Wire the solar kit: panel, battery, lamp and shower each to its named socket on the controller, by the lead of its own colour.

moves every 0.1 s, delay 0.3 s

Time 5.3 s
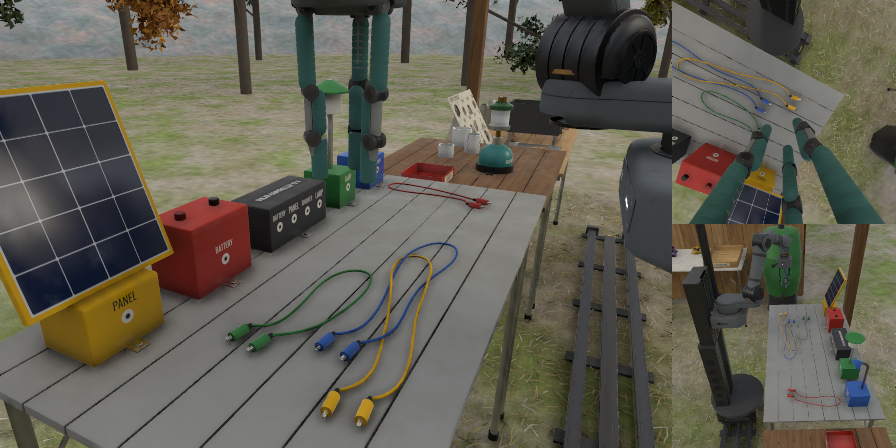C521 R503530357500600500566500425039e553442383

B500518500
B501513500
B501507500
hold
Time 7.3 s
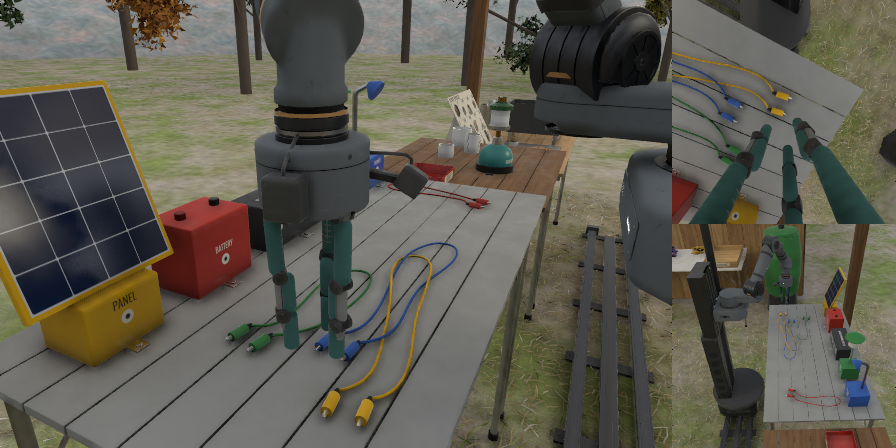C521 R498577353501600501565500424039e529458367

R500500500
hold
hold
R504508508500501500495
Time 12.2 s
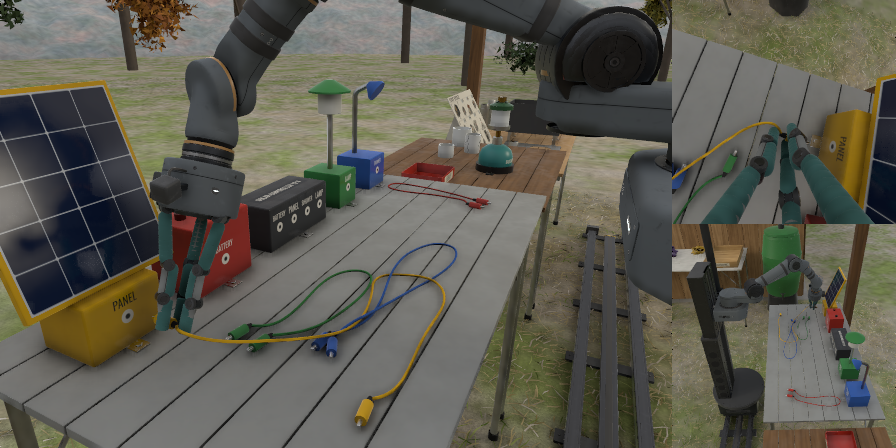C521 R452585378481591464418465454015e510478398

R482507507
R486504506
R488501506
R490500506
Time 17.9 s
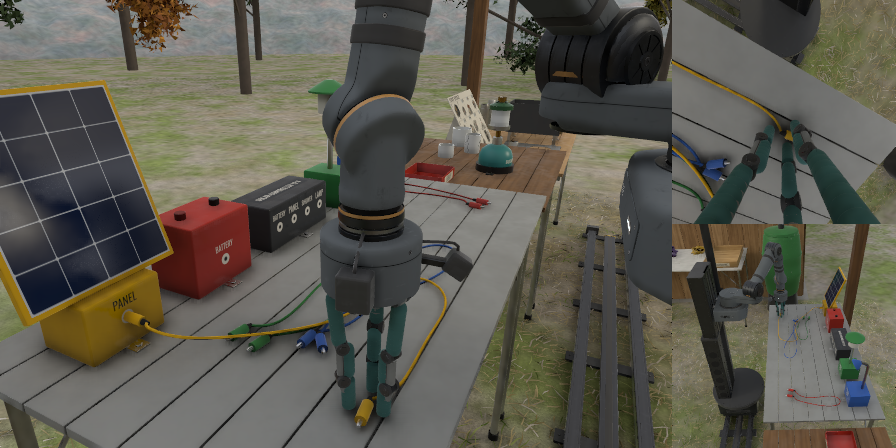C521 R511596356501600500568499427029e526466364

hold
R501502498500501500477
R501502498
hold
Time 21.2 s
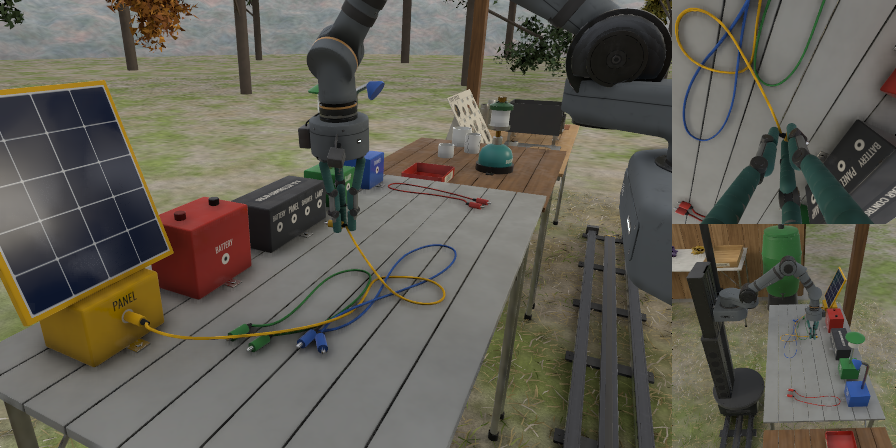C521 R505583463506599510418511444015e535470434

R499499500
hold
hold
hold
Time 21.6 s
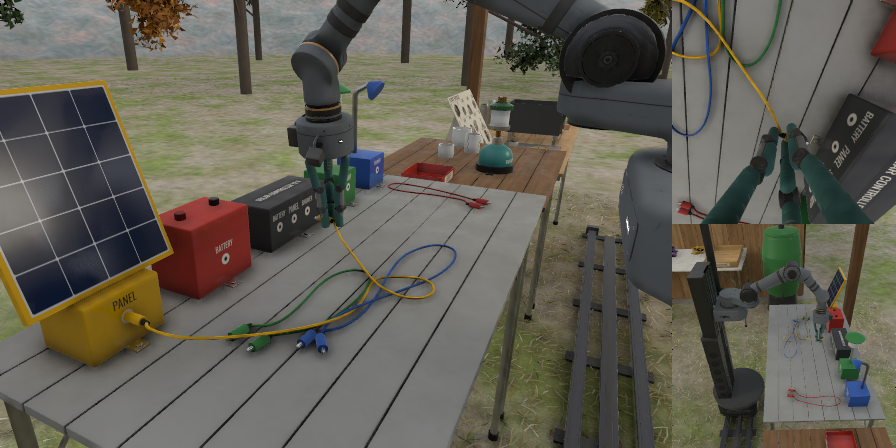C521 R500585467506599512416511448015e533472435

hold
hold
hold
hold
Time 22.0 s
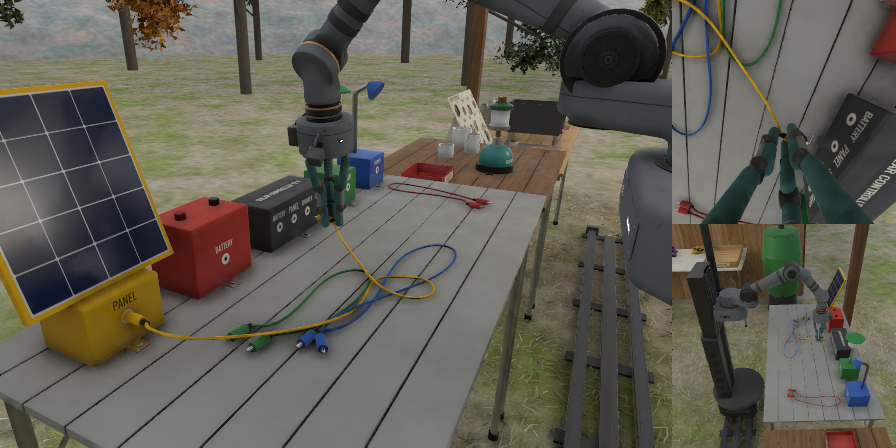C521 R500584468506599512416511447015e533472435

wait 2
R491504505
R482507509501500499500
R481507510
R485504508
R489501507
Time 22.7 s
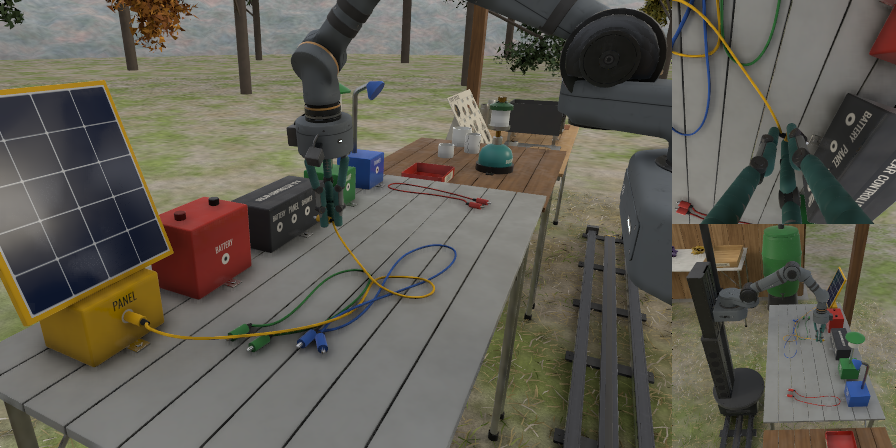C521 R497586469507599512416512447015e530477435

R490500506
R490501505
R491501504
R493500504
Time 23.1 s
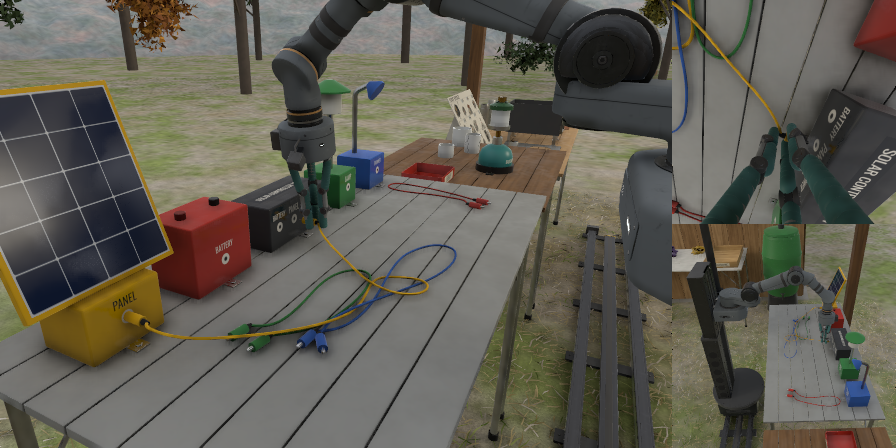C521 R491587473507599512416513448015e527482436

R492499504500499501500
hold
hold
hold
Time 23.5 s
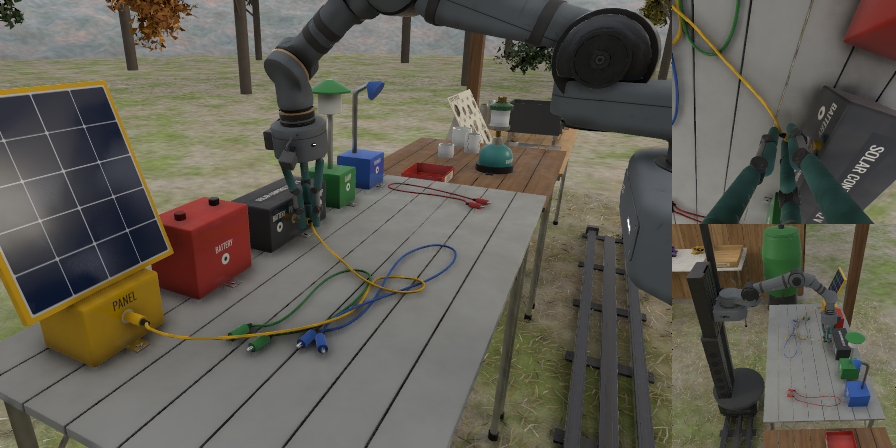C521 R489587474508599512416513447015e525485436

R490499505
R486499507
R487499506
hold
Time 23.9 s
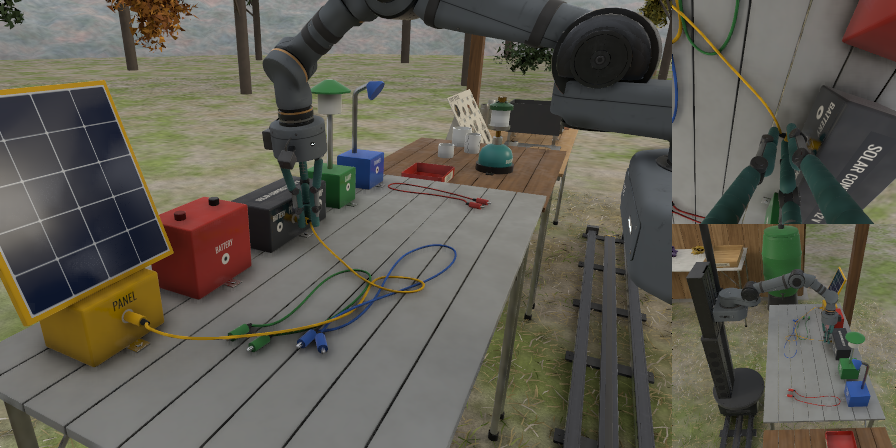C521 R489587474508599511416513447015e525486436

hold
R490499505
R496500502
R501500499
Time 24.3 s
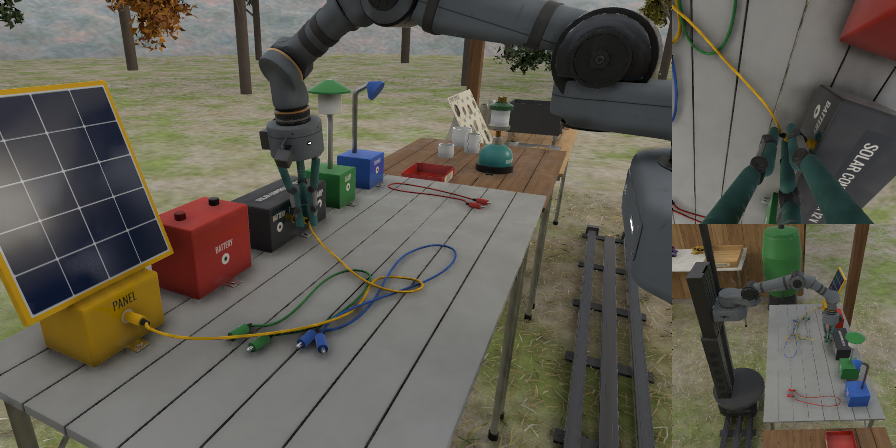C521 R488587474509599511416513447015e524488437

R503500498
hold
hold
R502500498499501499511
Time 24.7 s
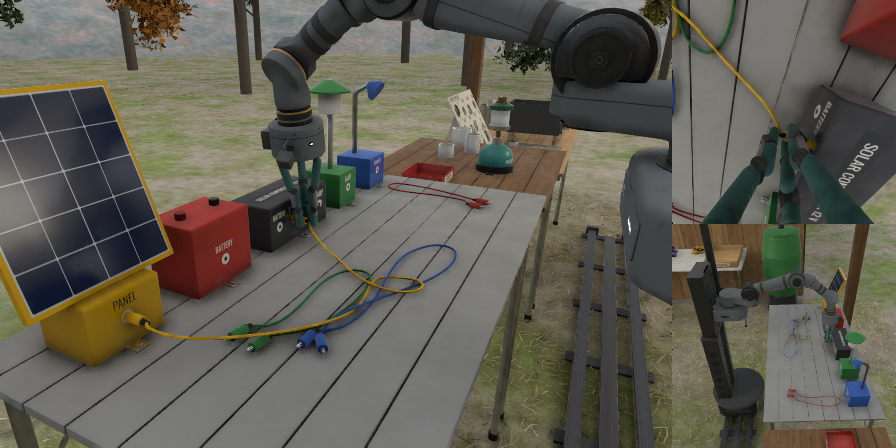C521 R488587474506599513416512447015e525484436

hold
R501499499500500500500
hold
R502499500
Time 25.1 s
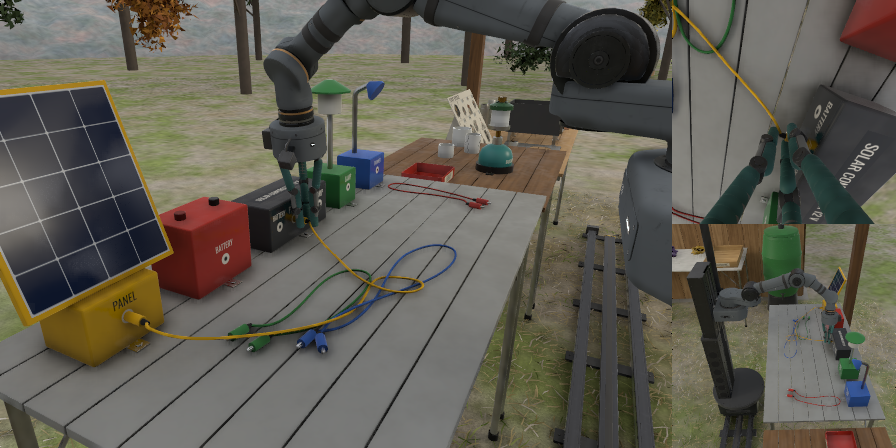C521 R488587474507599512416512447021e525485436

R508492495
R516485491500502500500e514478497
R528488496500512500500
R538495505499524500500
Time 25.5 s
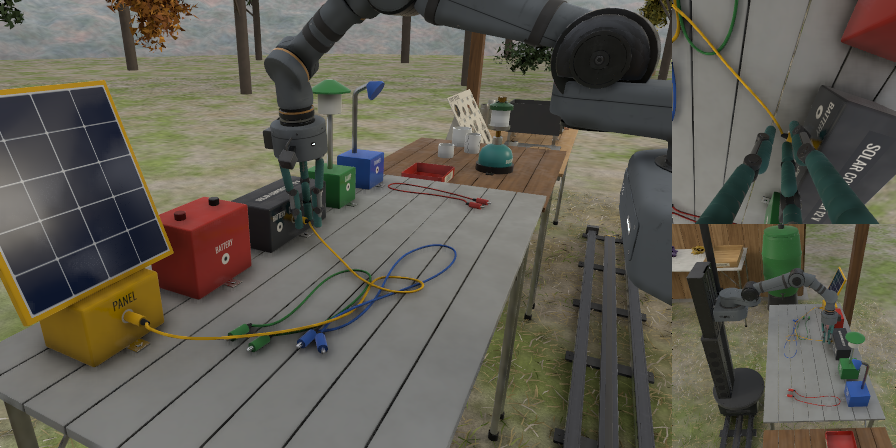C521 R490586473507599512416512447026e527482436

R538500513498532501500
R536501517498535501513
R535500518499536501500
R534500517499535501500
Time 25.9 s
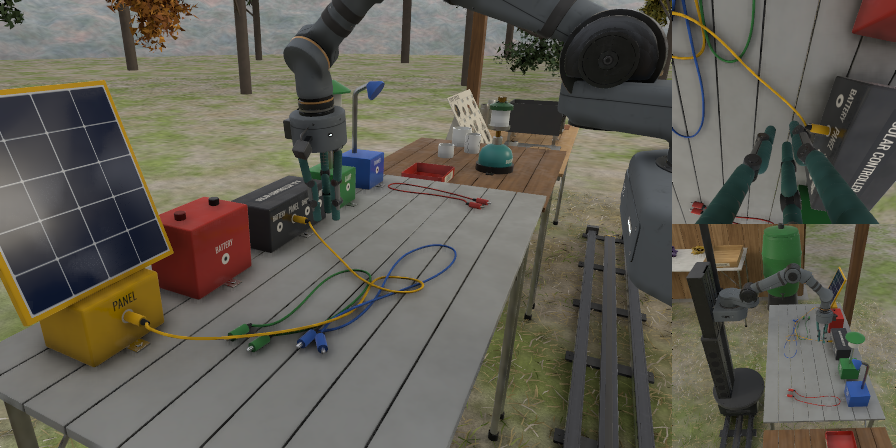C521 R504583474509599509404511476026e535474439

R534500518499535501500
R534500518500535501500
R534500518500535501500
R533500518500535501500
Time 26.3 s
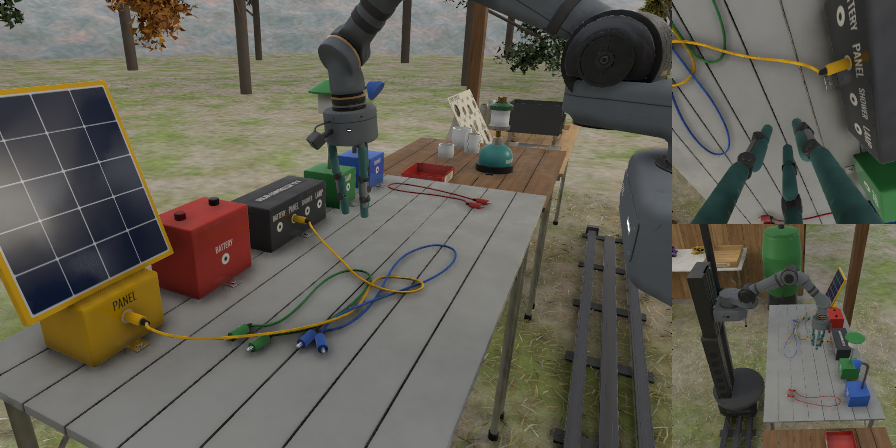C521 R519583482510599502405509530039e544473447

R534500518500536501500
R534500518501536501500
R533500518501535501500
R533500518501535501500
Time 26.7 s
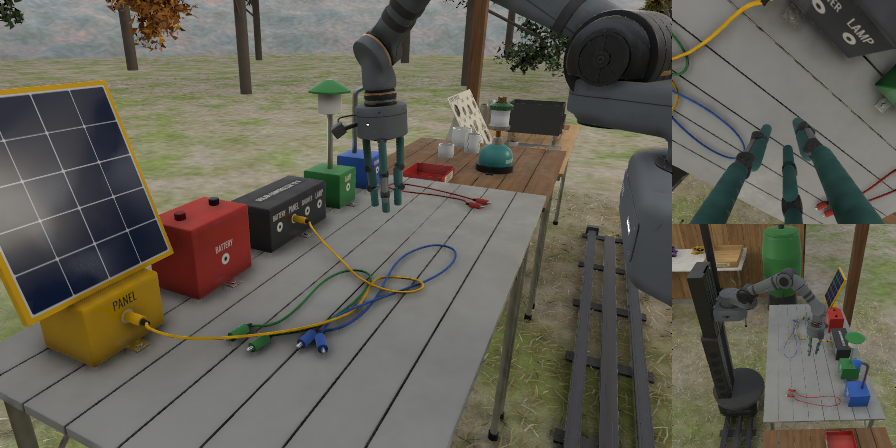C521 R534583490508600497434507575039e554472455

R533500519501535501500
R534500519501535501500
R534500519501535500500
R533500518502535500500
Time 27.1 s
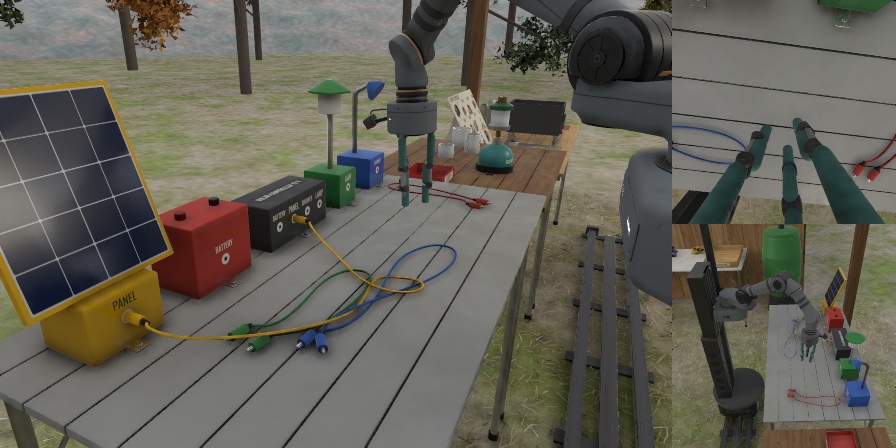C521 R549583499503600495483505598039e565472461

R533500518502535500500e526501510
R534500519502535500500
R534500519502535500500
R533500519501535499500
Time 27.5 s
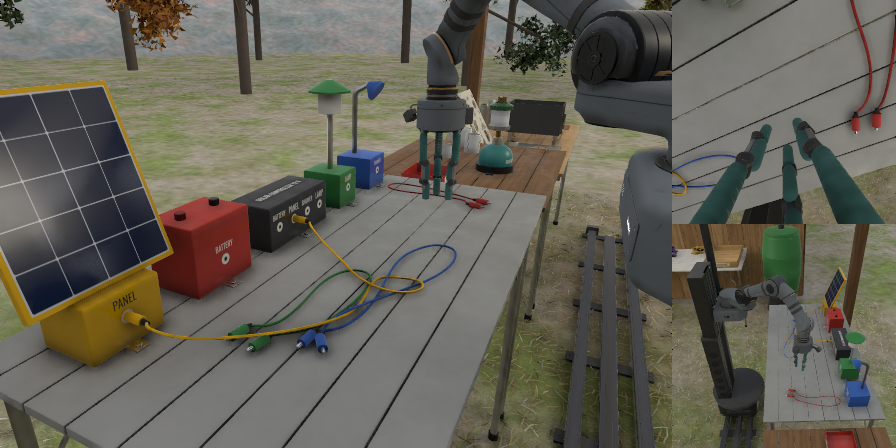C521 R562583506501600496530504595039e576472465

R532500519501535499500
R533500518502534499500
R528500515502528499500
R521500511501522499500
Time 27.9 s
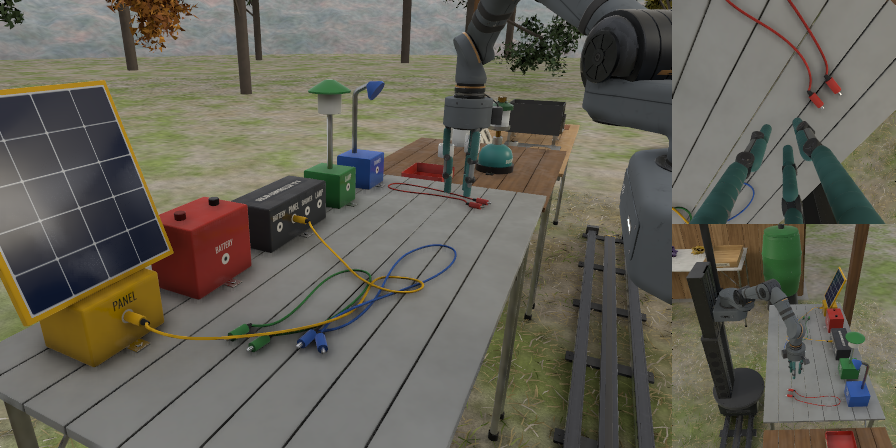C521 R578583515499600498579502561039e586475469

R510500506500512499500
hold
R500500500
R500500500
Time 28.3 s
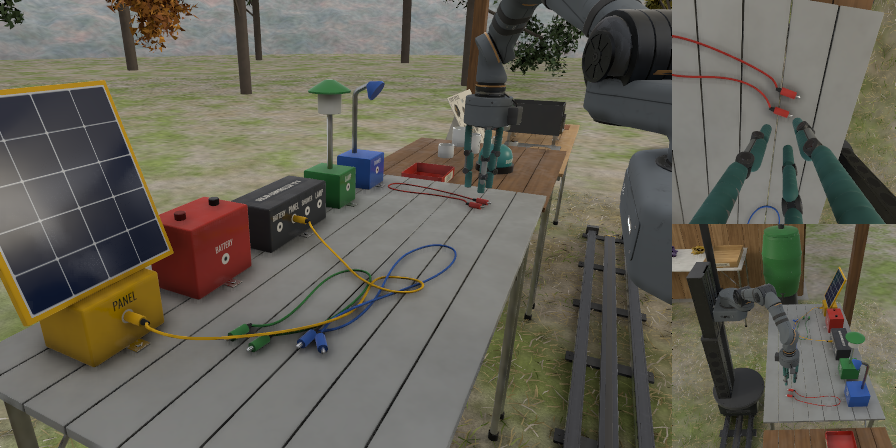C521 R588583520500600500595500532039e591477471

hold
hold
R494509507501497500490
R489518514501495500500
R488523515500495500500
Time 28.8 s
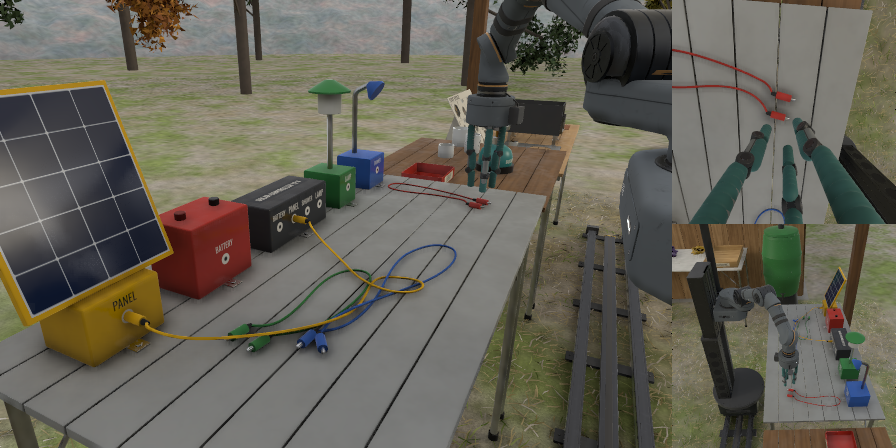C521 R588583521500600500595500532039e591477471

R492523512500497500500
R495521506
R498518502501499501500
R499512501
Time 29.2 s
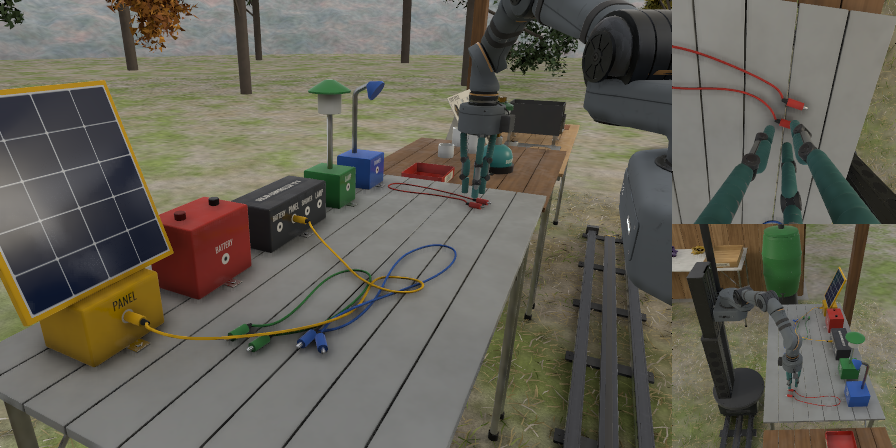C521 R584592526500600500593500538029e589489475

R501504501501500500494
R502502501500503500500
R502502502500505500500
R502502502500504500500
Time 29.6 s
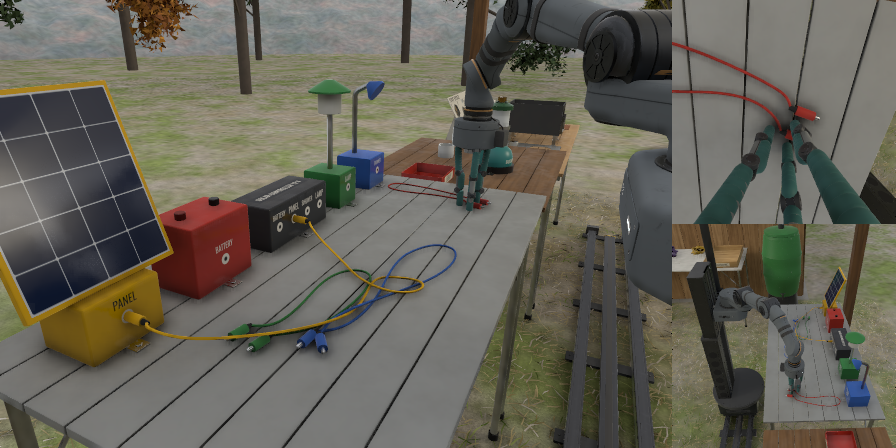C521 R583596527500600500592500538029e588493476

hold
hold
R500502500500500500490
R500502500500500500490
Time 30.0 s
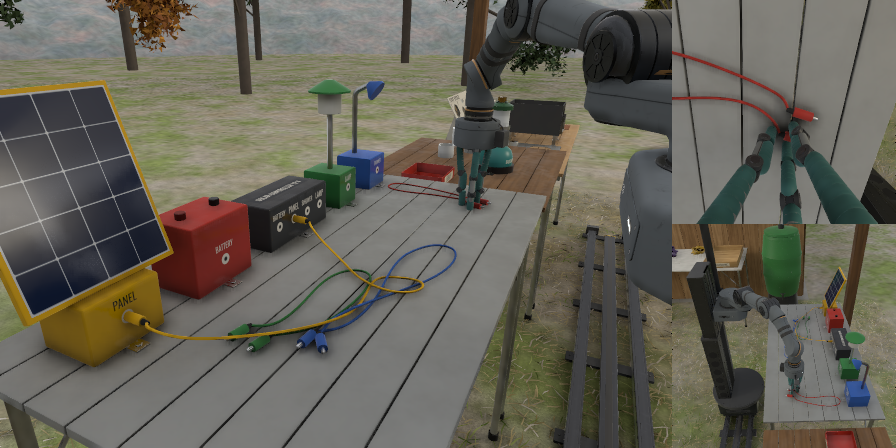C521 R584596527500600500594500534023e589493476

R500502500500500500477
hold
hold
hold
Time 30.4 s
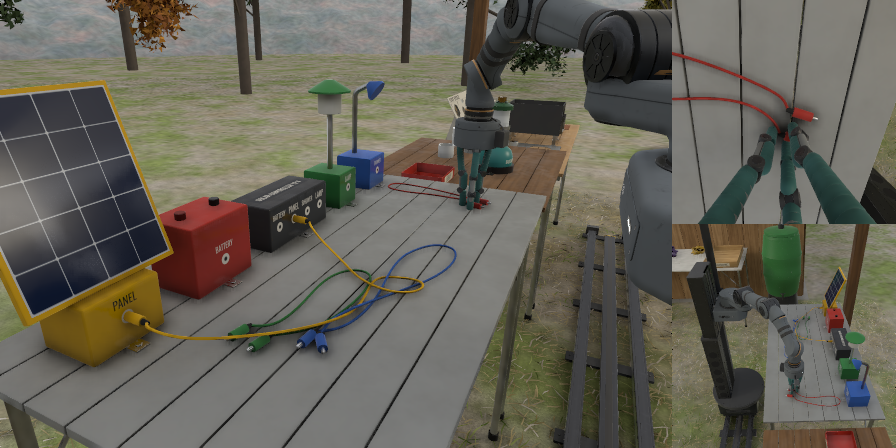C521 R584597527500600500594500534017e589493476

hold
hold
R500487500
R498473499500498500500
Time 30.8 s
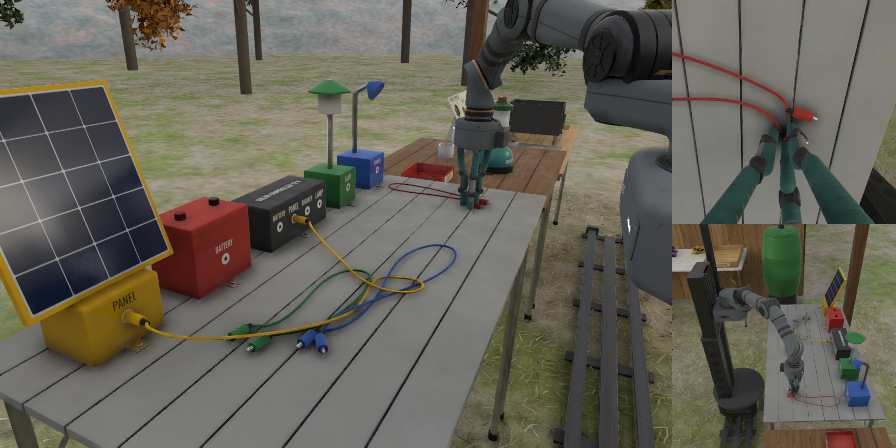C521 R584597527500600500594500534016e589493476

R491466492500490500500
R483469484499481500500
R476481479499473500500
R472494476499468500500
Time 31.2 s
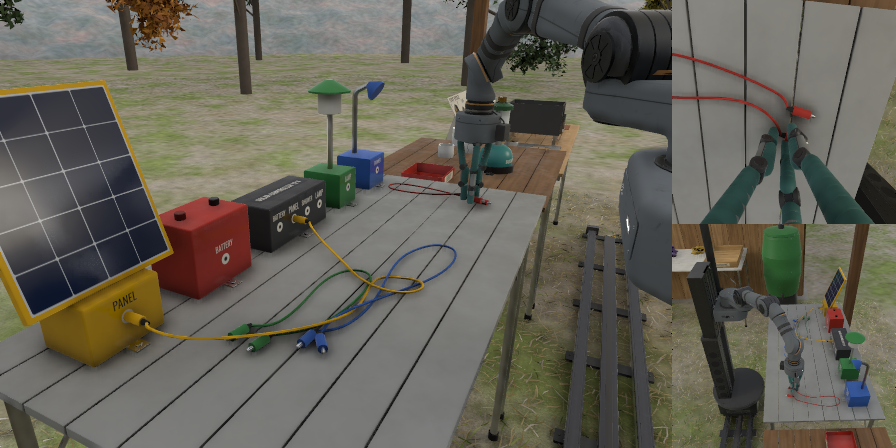C521 R582587526500600501592500540016e588485474

R471500474500466500500
R471500474500466500500
R470500474499466500500
R471500474499466500500e485490490
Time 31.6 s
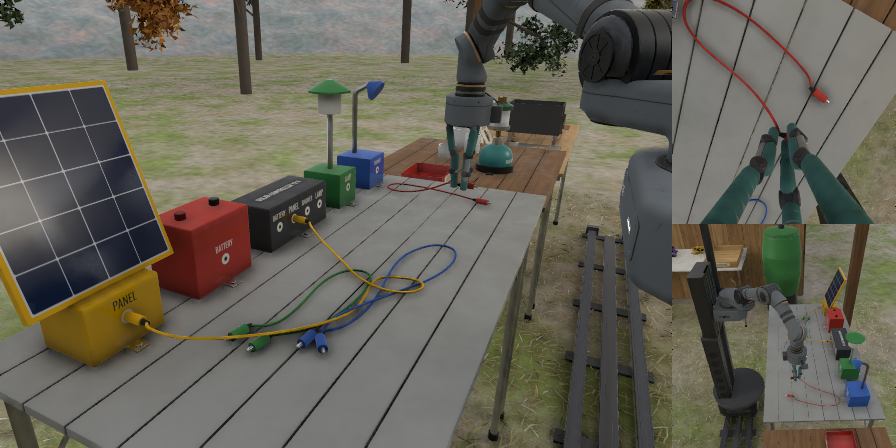C521 R572582517500600500569500572016e581475468

R470500474499466500500e485490489
R471500474500467500500
R471500474500467500500
R470500474499466500500
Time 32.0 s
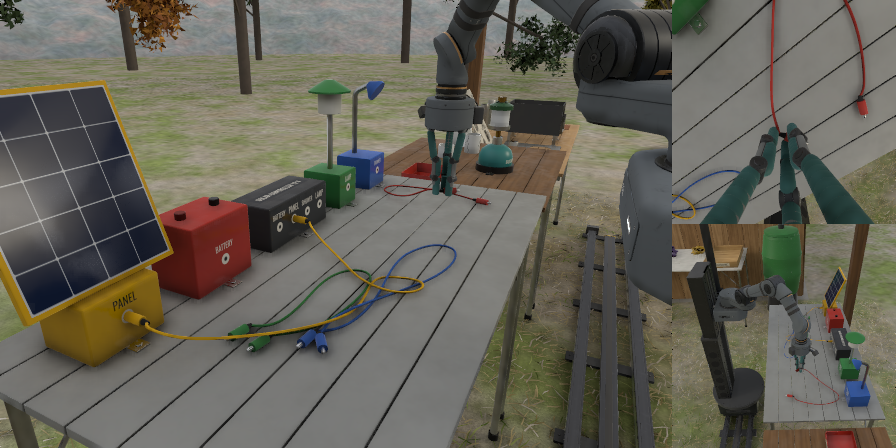C521 R558582504500600500517500599016e573470463

R471500474499466500500
R472500475499466501500
R471500474499466501500
R470500474499467500500
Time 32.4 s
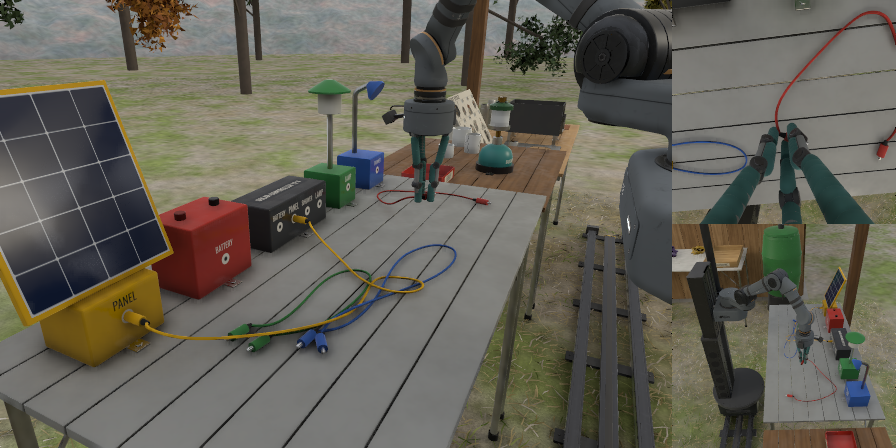C521 R545582493500600500466500594016e564467456

R470500475500467500500
R471500474500466500500
R471500474500466501500
R471500474499466501500
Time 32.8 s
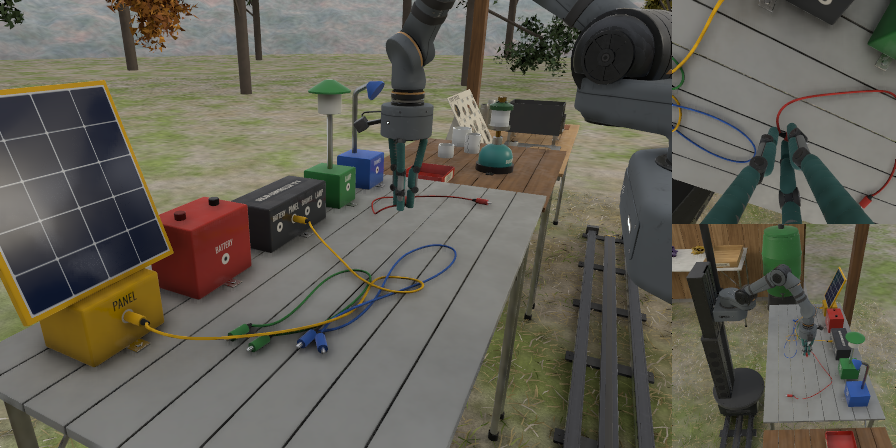C521 R532582481500600500424500565016e556465450

R471500475499466500500
R470500475500466500500
R471500474500467500500
R470500474500466501500
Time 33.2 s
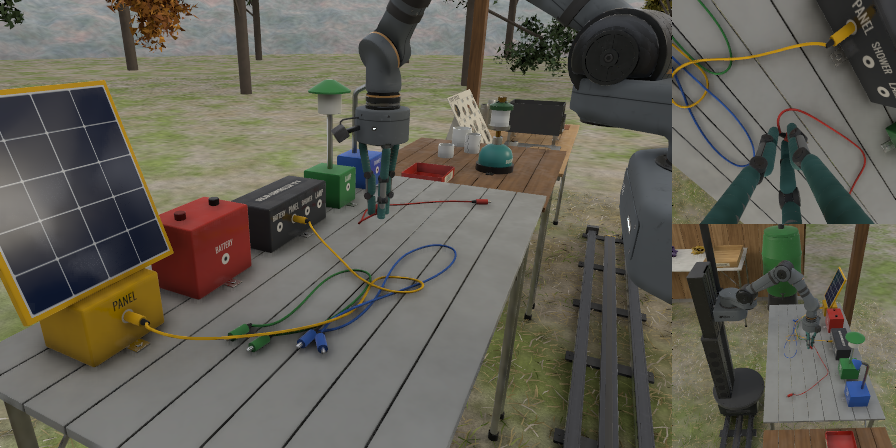C521 R521582471500600499403500524016e547465443

R468501477500467501500
R466503481499469500500
R468505490499478500500
R473506500500488501500
